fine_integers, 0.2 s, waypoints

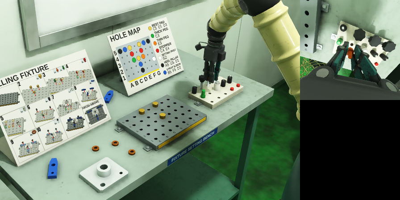R 554 -623 114, 1 -1 -100, -35 -94 0, 18. Camera 290 883 913, 29 -80 -53, -93 -36 3
55379,-62300,11374,30871,-5556,119,1829

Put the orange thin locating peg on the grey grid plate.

57689,-57848,12161,31437,-1006,84,1
